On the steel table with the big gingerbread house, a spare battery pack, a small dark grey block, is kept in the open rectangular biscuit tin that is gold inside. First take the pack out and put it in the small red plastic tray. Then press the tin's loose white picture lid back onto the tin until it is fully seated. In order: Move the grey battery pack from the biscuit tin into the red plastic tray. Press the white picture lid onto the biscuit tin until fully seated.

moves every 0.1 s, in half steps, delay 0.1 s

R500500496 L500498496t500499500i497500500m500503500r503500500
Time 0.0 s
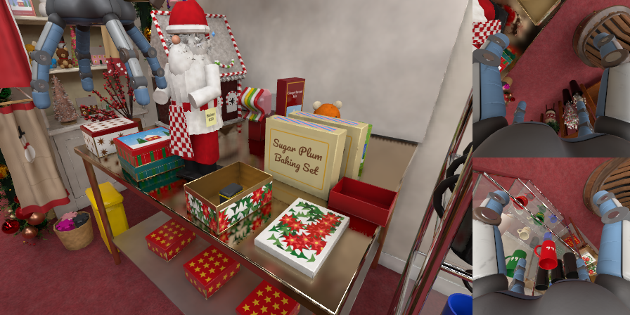C525 R619515244500600500424500565196t500390679i609500679m500609679r391500679e536425303 L441519369500600500576500435195t500610679i610500679m500390679r390500679e346490358

Lt500494501m500509502r505500501
Lt500478507i497500500m500518505r505500501
Lt500477506i496500500m500518504r505500500
L500498498t500482504i495500500m500518503r505500500
Lt500491500i495500500m500518502r505500500
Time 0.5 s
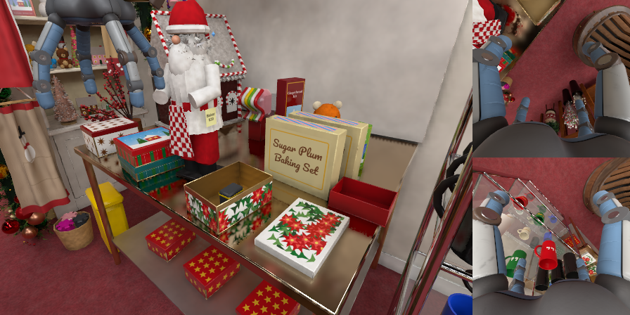C525 R619515244500600500424500565196t500390679i609500679m500609679r391500679e536425303 L441519369500600500576500435155t500586685i603500679m500411683r398500680e346490358

Lt500493500i494500500m500518501r506500500
Lt500492499i494500500m500518500r506500500
Lt500491499i494500500m500518500r506500500
Lt500492499i494500500m500518499r506500500
Lt500492498i494500500m500518498r506500500
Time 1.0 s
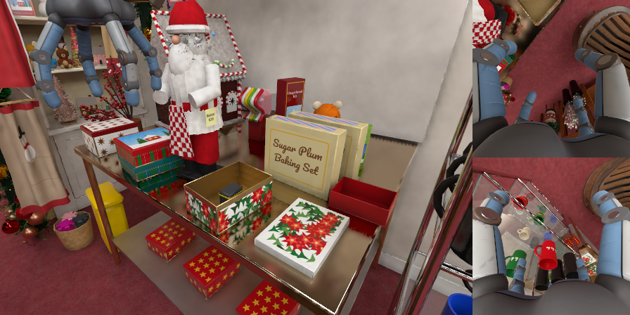C525 R619515244500600500424500565196t500390679i609500679m500609679r391500679e536425303 L441519369500600500576500435114t500573684i594500679m500439684r407500680e346490358

Lt500491498m500518497r506500500
Lt500490497m500514497r506500499
Lt500490496m500510496
hold
L500498496
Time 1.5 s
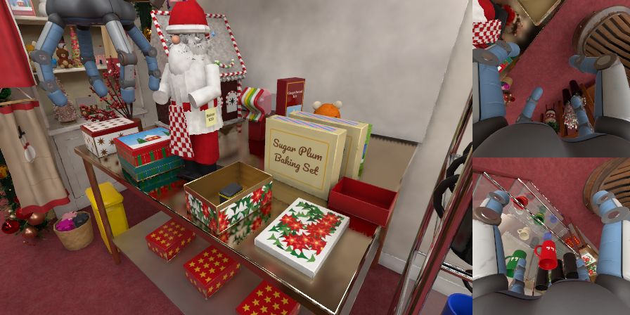C525 R619515244500600500424500565196t500390679i609500679m500609679r391500679e536425303 L441519369500600500576500435078t500557679i590500679m500460679r415500679e346490358

L500496494m500501500
hold
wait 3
L500500496
L500502498500502500500
L500506498500504498500
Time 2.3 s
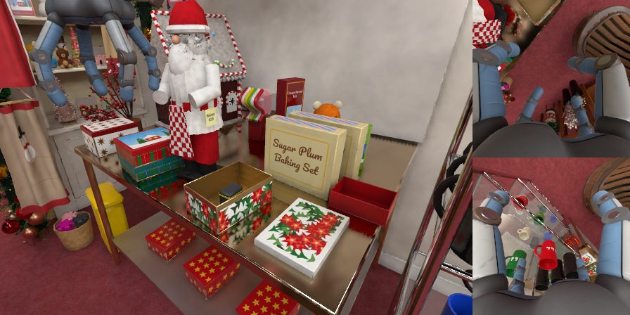C525 R619515244500600500424500565196t500390679i609500679m500609679r391500679e536425303 L441519369500600500576500435077t500557679i590500679m500460679r415500679e346490358

L500510498500504498500e503520492
L502512498500506498500e505526490
L502514500500508496500e505526486
R500500498 L502518500500508496500e501528484
L502522500502508496500e503532482
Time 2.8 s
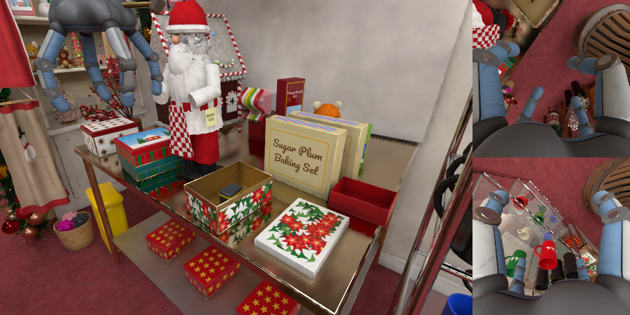C525 R619515244500600500424500565196t500390679i609500679m500609679r391500679e536425303 L442522369503600499572497431077t500557679i590500679m500460679r415500679e346496354

L504522500502510496500e505532482
L504524500500512496500e506538478
L504528500500514494500e506542472
L504530500502514494500e506544470
L506530498502514494500e510546469
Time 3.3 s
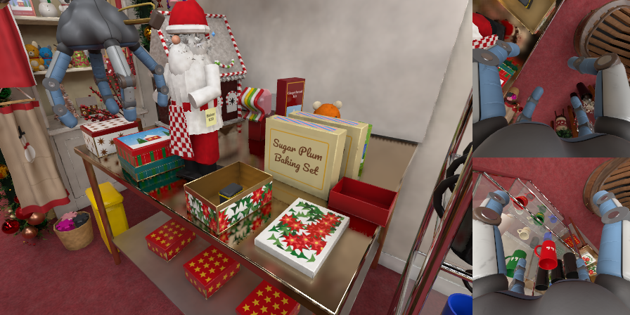C525 R619515244500600500424500565196t500390679i609500679m500609679r391500679e535425303 L443530370507600499564495423077t500557679i590500679m500460679r415500679e347507347

L508532499502516494500e513548467
L508534499504516494500e515550463
L510536497504516494500e517552461
L510536497504518494500e519552459
L512536497504520494500e523552458
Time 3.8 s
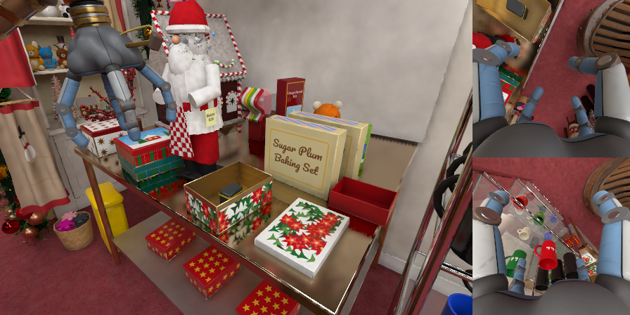C525 R619515244500600500424500565196t500390679i609500679m500609679r391500679e535425303 L445541371514599500549494413077t500557679i590500679m500460679r415500679e351521336

L514536497506520494500e528554454
L516536495506518494500e530552452
L519536493506520494500e534552453
L521534494508520495500e536550451
L521532494508520495500e540548451
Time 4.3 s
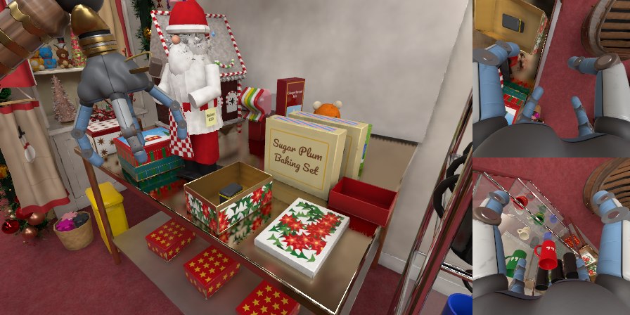C525 R619515244500600500424500565196t500390679i609500679m500609679r391500679e535425303 L450550370519598502533496406077t500557679i590500679m500460679r415500679e359535322

L523530492508522495500e544546449
L525530492508522495500e548544450
L529528492510520497500e552542452
L529524494510520497500e556538452
L531520492510522497500e560536453
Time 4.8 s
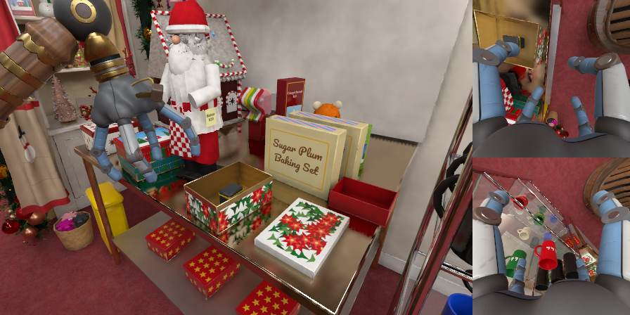C525 R619515244500600500424500565196t500390679i609500679m500609679r391500679e535425303 L457559369524597506513503401077t500557679i590500679m500460679r415500679e373547308

L531518494512522497500e562532455
L533516495512520499500e562530457
L533512495512520499500e565524459
L532508497512520499500e565522461
L532506497512520499500e567518463
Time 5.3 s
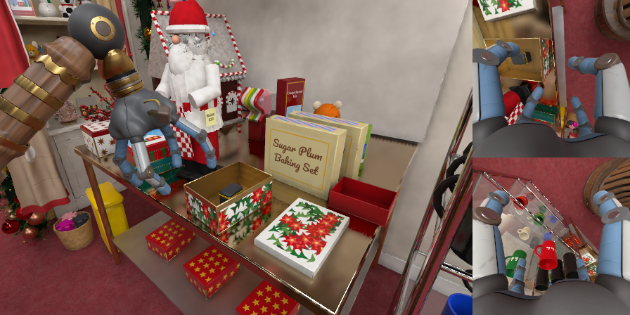C525 R619515244500600500424500565196t500390679i609500679m500609679r391500679e535425303 L466563369528595510493513401077t500557679i590500679m500460679r415500679e389554296

L532504497510520499500e569516465
L532502499512518499500e569512467
L530498500512516501500e569508469
L530494500512516501500e570504471
L530494500512518501500
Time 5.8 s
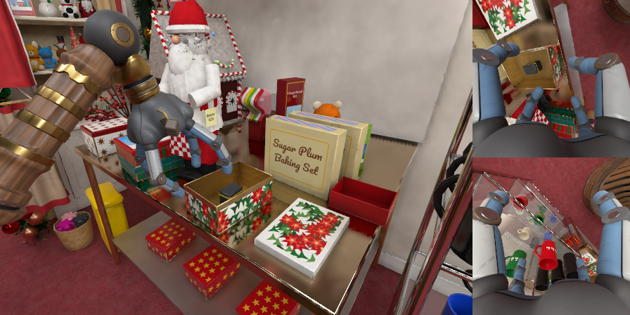C525 R619515244500600500424500565196t500390679i609500679m500609679r391500679e535425303 L475564369531594514475523406077t500557679i590500679m500460679r415500679e407557287

L528492502512516501500
L528490502510514501500
L526488502510514503500e574496476
L524488504510514503500e564494483
L520486506510512501500e555494486
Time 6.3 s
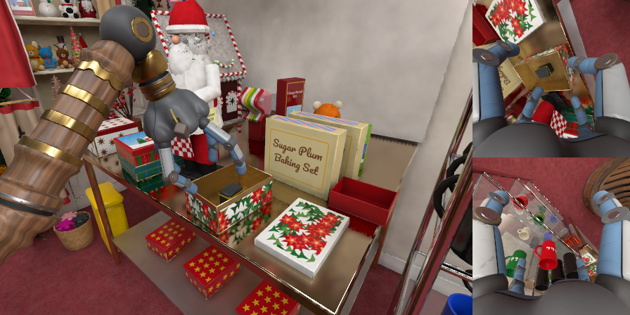C525 R619515244500600500424500565196t500390679i609500679m500609679r391500679e535425303 L483562371532593519461531413077t500557679i590500679m500460679r415500679e423557282

L518486503508512501500e551492486
L516486503508510503500e547490490
L516488505508508503500e543492491
L514488505506508500500e541492493
L512488503506508500500e537492495
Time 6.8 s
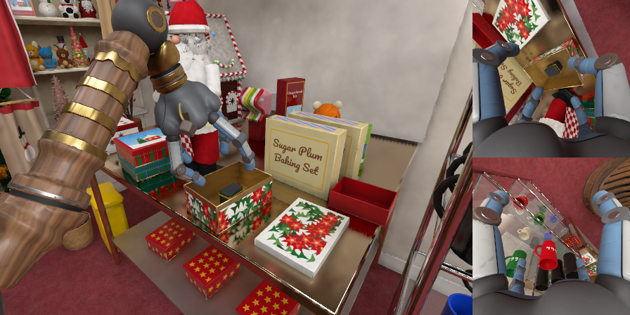C525 R619515244500600500424500565196t500390679i609500679m500609679r391500679e535425303 L488558373533592522452536420077t500557679i590500679m500460679r415500679e434555280

L510490503506506502500
L508490503504504502500
L504492502502504500500
L502494500502504500500e516494497
L502496500e512496495
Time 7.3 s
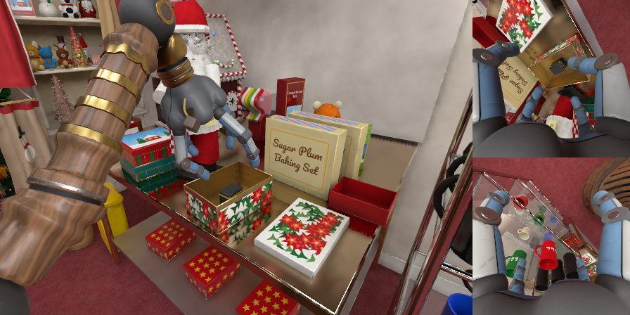C525 R619515244500600500424500565196t500390679i609500679m500609679r391500679e535425303 L490556374533592523446538425077t500557679i590500679m500460679r415500679e439554279

Le508498497
hold
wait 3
L496498500
hold
hold
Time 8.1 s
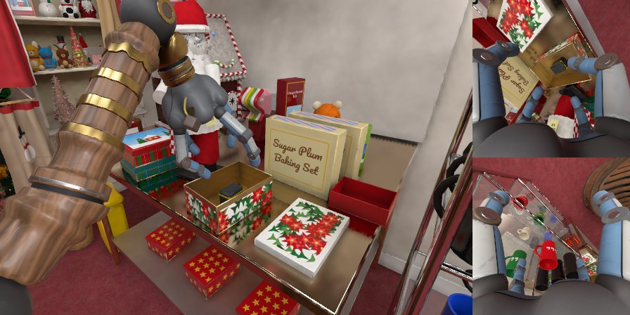C525 R619515244500600500424500565196t500390679i609500679m500609679r391500679e535425303 L490556375533592523446538425077t500557679i590500679m500460679r415500679e440553279

hold
L503510510499500508500
L508520523499500518500
L511526533498500524500
L515528539496502528500
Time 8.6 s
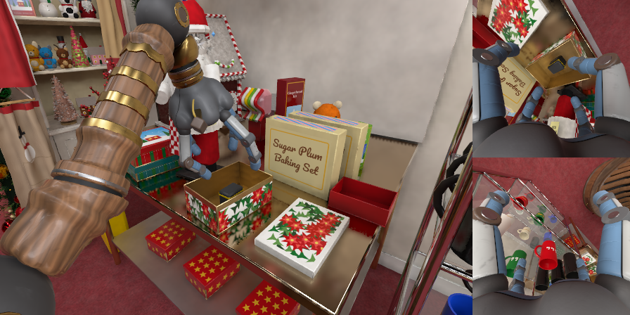C525 R619515244500600500424500565196t500390679i609500679m500609679r391500679e535425303 L492561380520596521441529424077t500557679i590500679m500460679r415500679e448551281

L515530541496502530500
L515528539498500530500
L513526535498500528500
L510522531498500522500
L506516523499502516500
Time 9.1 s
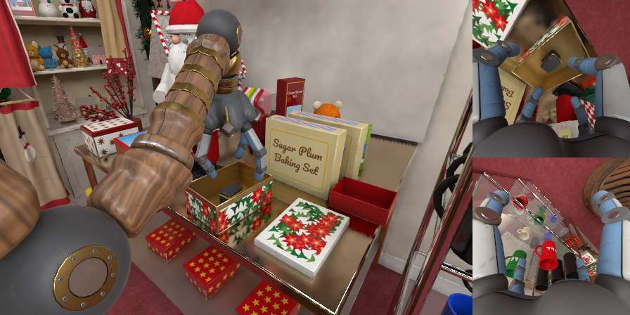C525 R619515244500600500424500565196t500390679i609500679m500609679r391500679e535425303 L495568389498599517436512424077t500557679i590500679m500460679r415500679e462543290

L505512514501502512500
L501506508501500508500
L500502504
hold
hold
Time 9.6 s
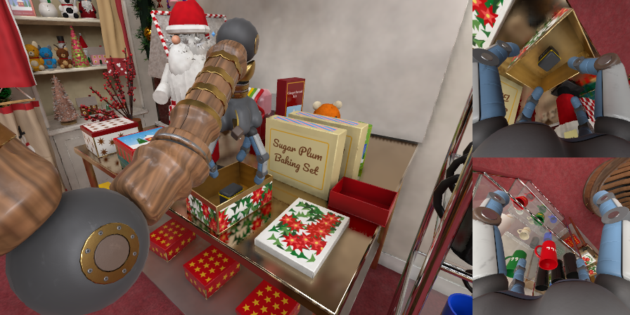C525 R619515244500600500424500565196t500390679i609500679m500609679r391500679e535425303 L495569392492598517435507424077t500557679i590500679m500460679r415500679e465542292

hold
L503522508
L507546517e506498504
L505558514
L504558506500502500500
L500556502
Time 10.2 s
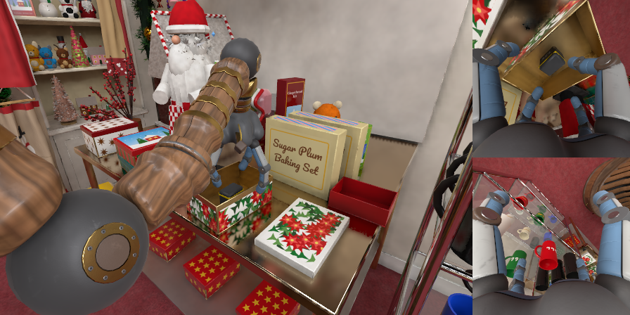C525 R619515244500600500424500565196t500390679i609500679m500609679r391500679e535425303 L497581395491598516435507425077t500557679i590500679m500460679r415500679e463543292

L498550500
L498538498
L498526498
L498514498
hold
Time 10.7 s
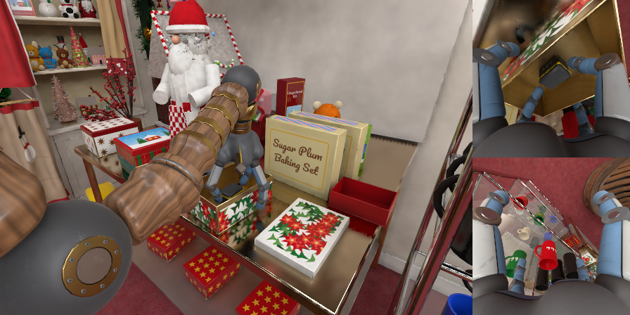C525 R619515244500600500424500565196t500390679i609500679m500609679r391500679e535425303 L497591395491598516434507425077t500557679i590500679m500460679r415500679e460545291

hold
hold
Lt500488500m500507501
hold
Lm500507501
Lt500495500m500507501
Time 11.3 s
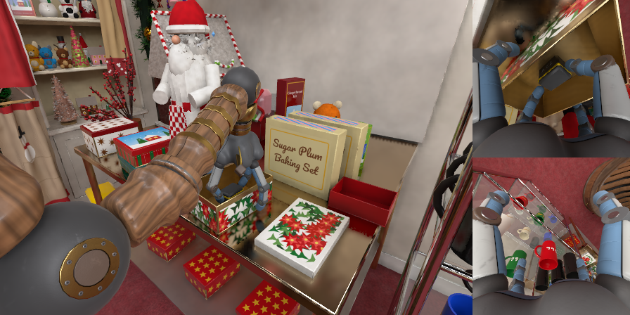C525 R619515244500600500424500565196t500390679i609500679m500609679r391500679e535425303 L497591395492598516434507425062t500547679i590500679m500466680r415500679e460545291

Lt500496500m500507500
Lt500495500m500507500
Lm500508500
Lt500495499
Lt500495498m500508500
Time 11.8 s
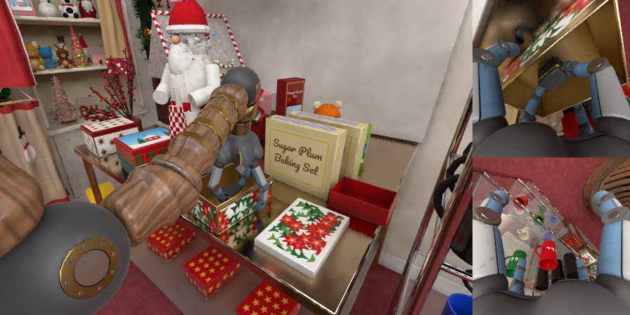C525 R619515244500600500424500565196t500390679i609500679m500609679r391500679e535425303 L497591395492598517434507425056t500545680i590500679m500469683r415500679e460545291

Lt500495497m500508500
Lt500495496m500509499
Lt500495496m500511497
L498494500
L498468500
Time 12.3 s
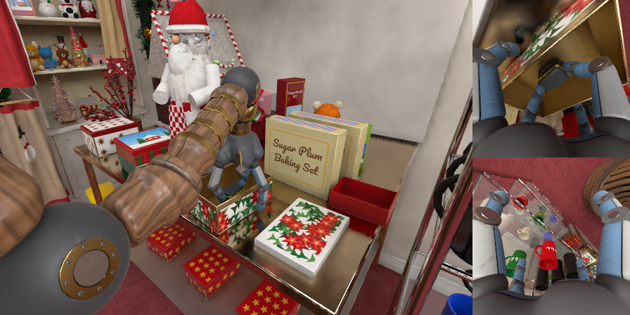C525 R619515244500600500424500565196t500390679i609500679m500609679r391500679e535425303 L497591395492598517434507425055t500545677i590500679m500470685r415500679e460545291

L498438500
L500414498e537476511
L502404496e545472512
L519412489500508500500e541472511
L538432481500516502500
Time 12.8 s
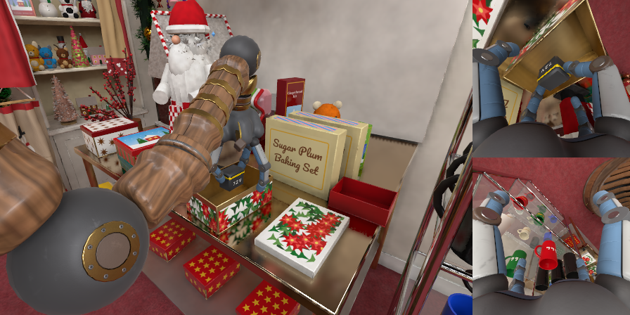C525 R619515244500600500424500565196t500390679i609500679m500609679r391500679e535425303 L497572394492598517434508426055t500545677i590500679m500471685r415500679e467540293

L560464473500526502500
L575490466500534500500
L581502460500536500500
L582504458500536500500
L581504460500538500500e521488488
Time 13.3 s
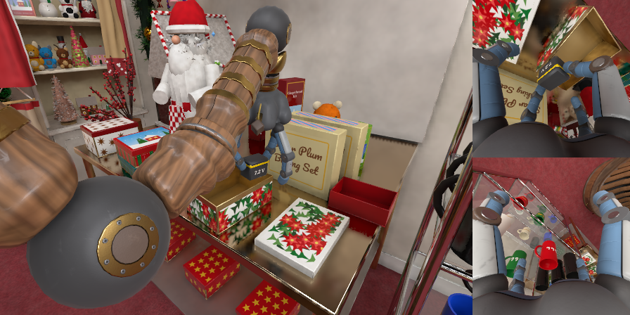C525 R619515244500600500424500565196t500390679i609500679m500609679r391500679e535425303 L517566386496598518415507447055t500545677i590500679m500471685r415500679e471538290

L581504462498538498500
L583502460498536498500
L581502460500536498500
L583502460500538498500
L581502462500536498500
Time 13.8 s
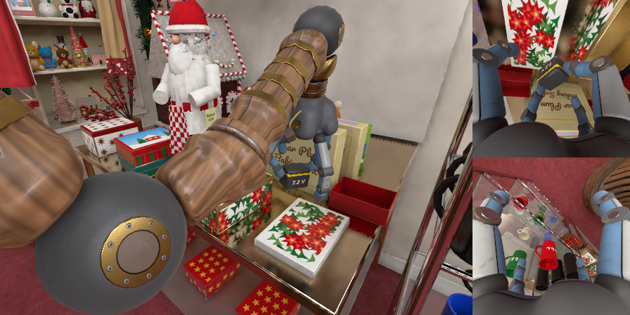C525 R619515244500600500424500565196t500390679i609500679m500609679r391500679e535425303 L540568376503598518402506480055t500545677i590500679m500471685r415500679e476535288

L581502462500536498500e530476496
L581502462500538498500
L581500462500538498500
L579502464500536498500
L576504480500532498500
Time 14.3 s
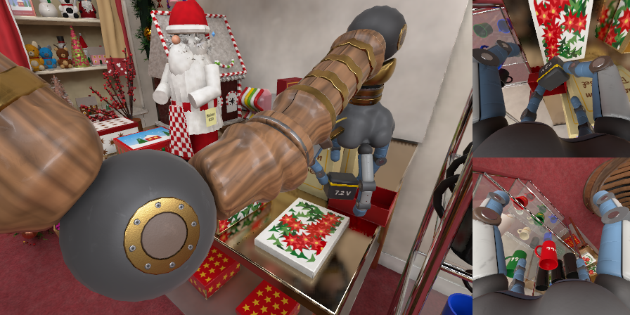C525 R619515244500600500424500565196t500390679i609500679m500609679r391500679e535425303 L566569365509598516402506518055t500545677i590500679m500471685r415500679e484528288

L568508501500528498500
L549510534500518498500
L532512557
L516510557
L507506543e518472531
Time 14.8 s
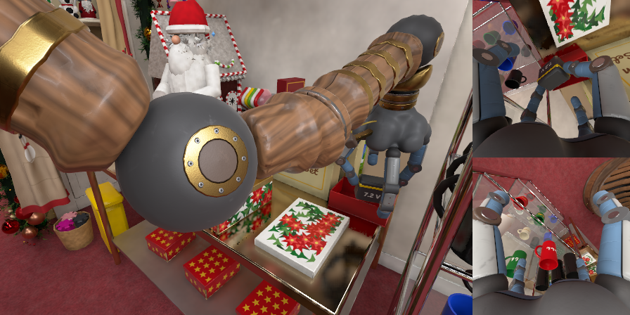C525 R619515244500600500424500565196t500390679i609500679m500609679r391500679e535425303 L579573372511598514405506532055t500545677i590500679m500470685r415500679e491519297

L502502524
L499498512
hold
hold
hold
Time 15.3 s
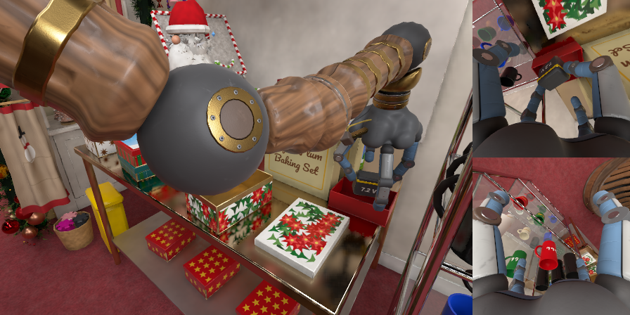C525 R619515244500600500424500565196t500390679i609500679m500609679r391500679e535425303 L580574377511598514405506532055t500545677i590500679m500470685r415500679e492517299

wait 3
L496496500
hold
hold
L504506524
L510518547500502500500
L509534543
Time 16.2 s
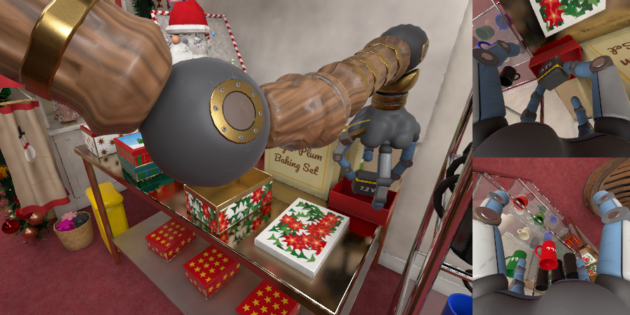C525 R619515244500600500424500565196t500390679i609500679m500609679r391500679e535425303 L581576382511598514406506532055t500545677i590500679m500470685r415500679e494514304

L506546525
L501552510500500498500
L498548502
L494538498
L496526498
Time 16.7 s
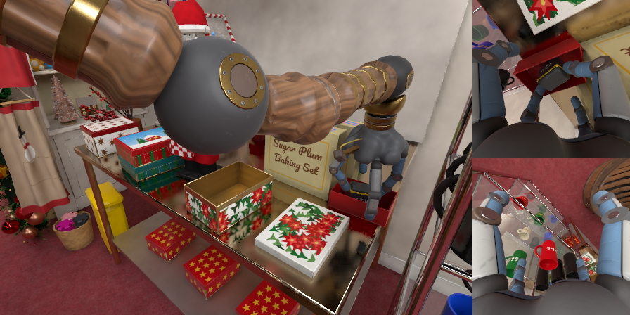C525 R619515244500600500424500565196t500390679i609500679m500609679r391500679e535425303 L582590385512598514406507532055t500545677i590500679m500470685r415500679e493512309

L496512500
L496502500
hold
hold
hold
hold
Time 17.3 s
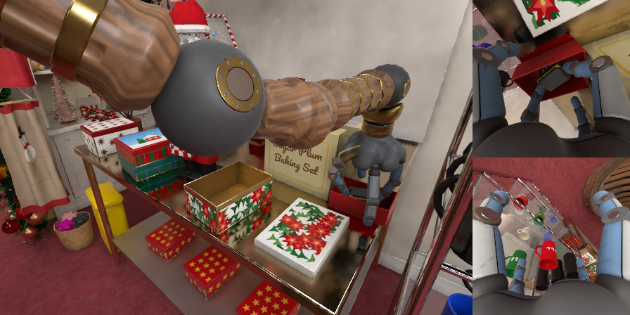C525 R619515244500600500424500565196t500390679i609500679m500609679r391500679e535425303 L582591385512598514406507532055t500545677i590500679m500471685r415500679e493512309

Lt500509500m501493500
Lt500513500
Lt500515499m501492500
Lt500503500m500493499
Lt500496501m500493499
Lt500493502m499494499
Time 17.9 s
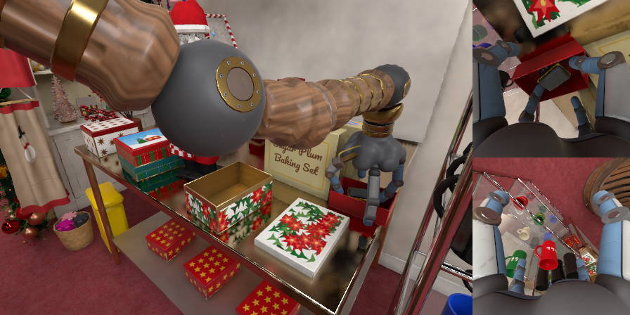C525 R619515244500600500424500565196t500390679i609500679m500609679r391500679e535425303 L582591385512598514406507532076t500557677i590500679m501461684r415500679e493512309

Lm499499498
Lm500502498
Lm500504497
Lm500504497
Lm500504497
hold
L498494500
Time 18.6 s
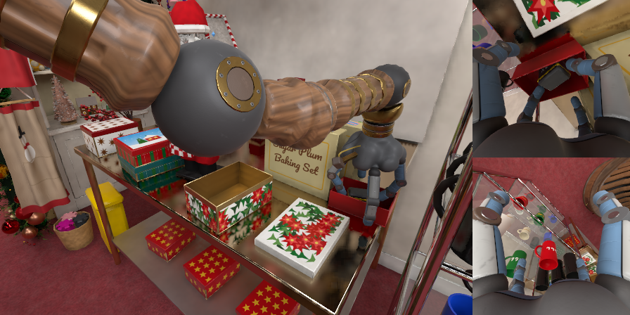C525 R619515244500600500424500565196t500390679i609500679m500609679r391500679e535425303 L582591385512598514406507532068t500552679i590500679m500465679r415500679e493512309

L498470500
L494444496
L489432481498498500500e508500477
L481434462498494500500
L469452439498488502500
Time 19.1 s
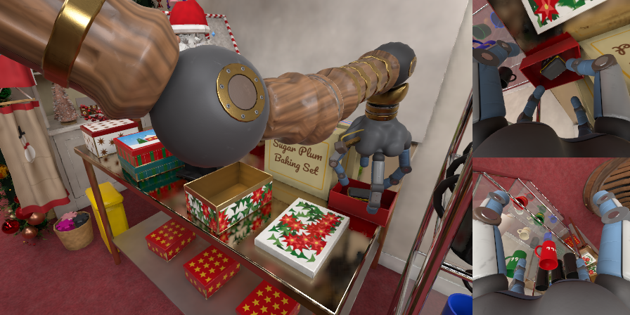C525 R619515244500600500424500565196t500390679i609500679m500609679r391500679e535425303 L580578381512598514405508531067t500552679i590500679m500465679r415500679e493515303

L458474422498482502500
L450488426496478502500
L447494440494474502500
L445500464494470502500
L445506486494468504500
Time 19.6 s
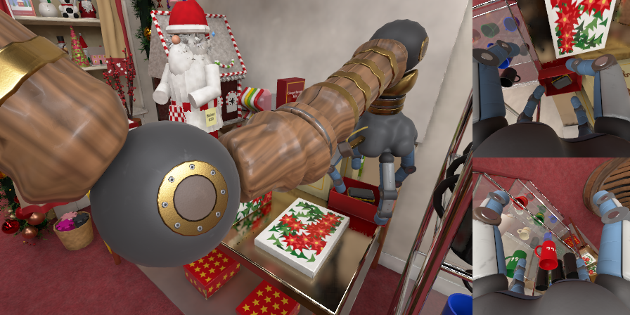C525 R619515244500600500424500565196t500390679i609500679m500609679r391500679e535425303 L568574365509599513401508509067t500552679i590500679m500465679r415500679e485528288

L446508498492466503500e493508489
L446506500492468501500e493508489
L452506496494472502500
L458504497496474502500
L468502497496480502500
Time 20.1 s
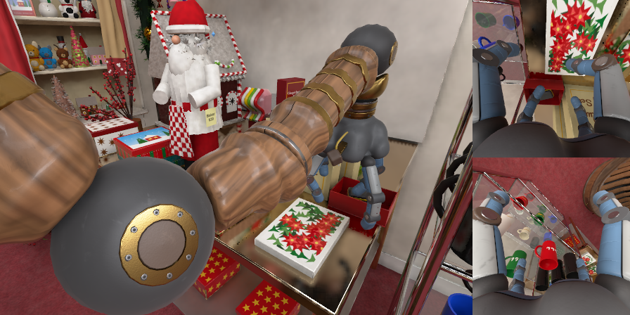C525 R619515244500600500424500565196t500390679i609500679m500609679r391500679e535425303 L555575364505599510402507480067t500552679i590500679m500465679r415500679e481532284

L474502500498486502500
L484500501
hold
hold
hold
Lt500527501m500492499r495500500
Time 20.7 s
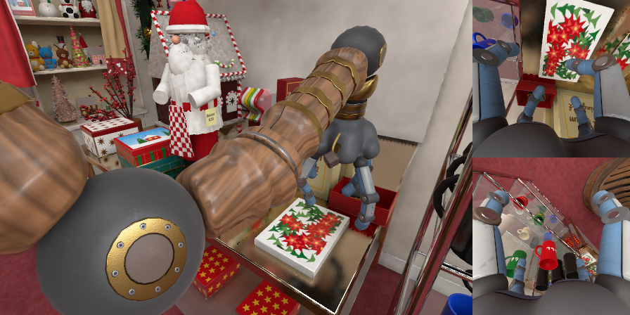C525 R619515244500600500424500565196t500390679i609500679m500609679r391500679e535425303 L552576364504600509404506474067t500552679i590500679m500465679r415500679e479533284

Lm500483504
Lt500527500m500483504
Lt500521498m500483503
Lt500517498m500482502
Lt500513499m500482502
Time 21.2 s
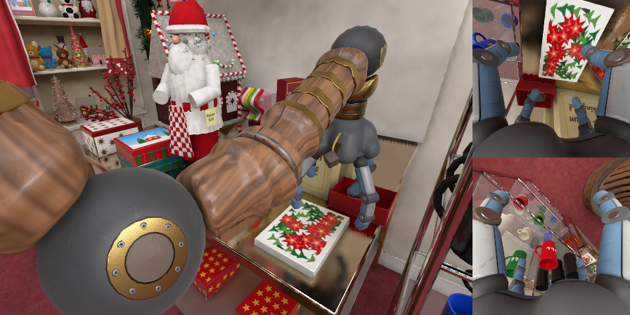C525 R619515244500600500424500565196t500390679i609500679m500609679r391500679e535425303 L552576364504600509404506474130t500592679i590500679m500442683r411500679e480533284

Lt500509500m500482501
Lt500508500m500482500
Lt500508499m500482499
Lt500509499m500482498
Lt500508498m500482497
